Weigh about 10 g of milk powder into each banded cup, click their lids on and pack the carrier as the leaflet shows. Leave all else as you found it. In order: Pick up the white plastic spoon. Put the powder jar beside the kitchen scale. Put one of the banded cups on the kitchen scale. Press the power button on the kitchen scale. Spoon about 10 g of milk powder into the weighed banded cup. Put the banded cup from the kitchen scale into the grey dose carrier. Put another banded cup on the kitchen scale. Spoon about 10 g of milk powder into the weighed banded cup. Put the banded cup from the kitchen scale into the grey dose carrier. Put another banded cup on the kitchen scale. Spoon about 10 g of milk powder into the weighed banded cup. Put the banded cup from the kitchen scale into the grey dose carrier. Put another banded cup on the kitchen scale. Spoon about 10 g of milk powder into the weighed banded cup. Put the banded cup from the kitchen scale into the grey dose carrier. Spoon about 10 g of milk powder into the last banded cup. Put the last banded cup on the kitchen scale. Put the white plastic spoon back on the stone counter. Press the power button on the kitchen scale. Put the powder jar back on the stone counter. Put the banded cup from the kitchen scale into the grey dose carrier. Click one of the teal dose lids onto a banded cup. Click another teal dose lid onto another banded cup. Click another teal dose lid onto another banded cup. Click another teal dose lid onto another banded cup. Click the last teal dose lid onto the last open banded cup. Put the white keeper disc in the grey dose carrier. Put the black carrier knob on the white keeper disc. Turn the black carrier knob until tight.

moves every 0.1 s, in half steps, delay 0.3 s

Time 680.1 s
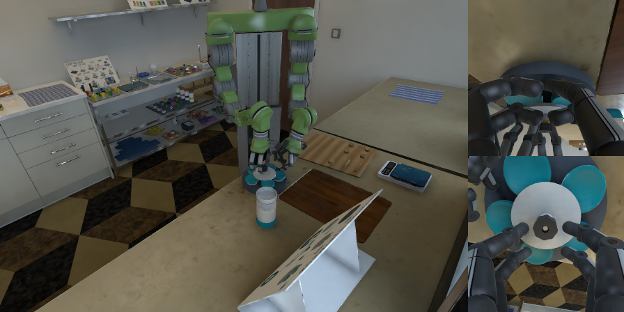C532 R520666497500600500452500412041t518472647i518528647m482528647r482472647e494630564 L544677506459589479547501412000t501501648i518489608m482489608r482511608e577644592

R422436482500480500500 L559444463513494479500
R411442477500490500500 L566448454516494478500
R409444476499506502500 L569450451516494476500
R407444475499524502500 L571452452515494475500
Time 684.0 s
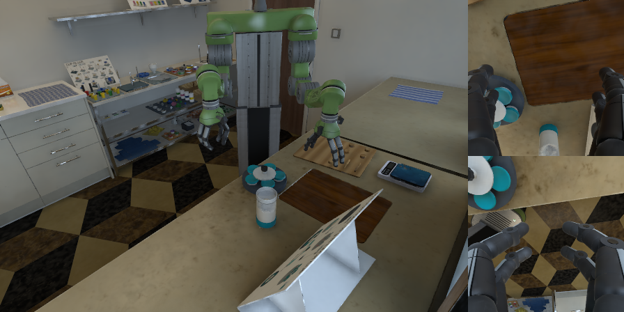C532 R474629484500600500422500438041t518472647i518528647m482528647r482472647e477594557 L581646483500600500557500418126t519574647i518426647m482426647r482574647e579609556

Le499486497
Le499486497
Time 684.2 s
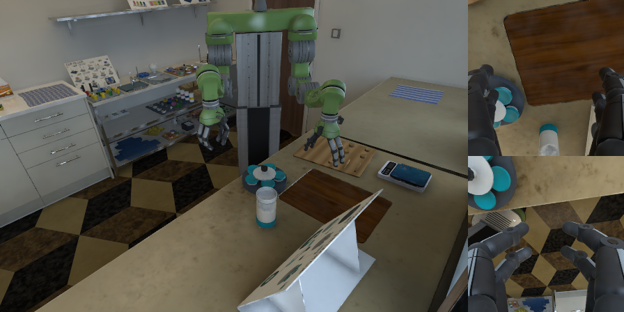C532 R474629484500600500422500438041t518472647i518528647m482528647r482472647e477594557 L581646483500600500557500418126t519574647i518426647m482426647r482574647e579609556

Le499486497
Le499486497
Le499486497
Le499486497
Le499486497
Le499486497
Le499486497
Le499486497
Le499486497
Le499486497
Le499486497
Le499486497
Le499486497
Le499486497
Le499486497
Le499486497
Le499486497
Le499486497
Le499486497
Le499486497
Le499486497
Le499486497
Le499486497
Le499486497
Le499486497
Le499486497
Le499486497
Le499486497
Le499486497
Le499486497
Le499486497
Le499486497
Le499486497
Le499486497
Le499486497
Le499486497
Le499486497
Le499486497
Le499486497
Le499486497
Le499486497
Le499486497
Le499486497
Le499486497
Le499486497
Le499486497
Le499486497
Le499486497
Le499486497
Le499486497
Le499486497
Le499486497
Le499486497
Le499486497
Le499486497
Le499486497
Le499486497
Le499486497
Le499486497
Le499486497
Le499486497
Le499486497
Le499486497
Le499486497
Le499486497
Le499486497
Le499486497
Le499486497
Le499486497
Le499486497
Le499486497
Le499486497
Le499486497
Le499486497
Le499486497
Le499486497
Le499486497
Le499486497
Le499486497
Le499486497
Le499486497
Le499486497
Le499486497
Le499486497
Le499486497
Le499486497
Le499486497
Le499486497
Le499486497
Le499486497
Le499486497
Le499486497
Le499486497
Le499486497
Le499486497
Le499486497
Le499486497
Le499486497
Le499486497
Le499486497
Le499486497
Le499486497
Le499486497
Le499486497
Le499486497
Le499486497
Le499486497
Le499486497
Le499486497
Le499486497
Le499486497
Le499486497
Le499486497
Le499486497
Le499486497
Le499486497
Le499486497
Le499486497
Le499486497
Le499486497
Le499486497
Le499486497
Le499486497
Le499486497
Le499486497
Le499486497
Le499486497
Le499486497
Le499486497
Le499486497
Le499486497
Le499486497
Le499486497
Le499486497
Le499486497
Le499486497
Le499486497
Le499486497
Le499486497
done
